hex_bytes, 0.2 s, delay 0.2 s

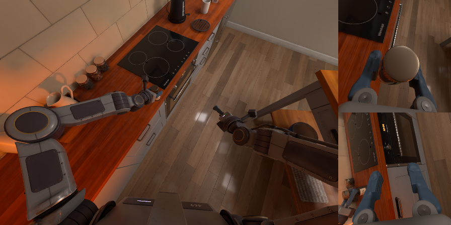R 236 490 193, -10 64 76, 71 58 -40, 40. L -72 530 331, 40 60 70, 87 0 -49, 41. Base. Camera 726, 0 93 36, 100 0 0

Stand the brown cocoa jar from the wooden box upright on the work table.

8008008008008008007328048038018008008009018587797B4
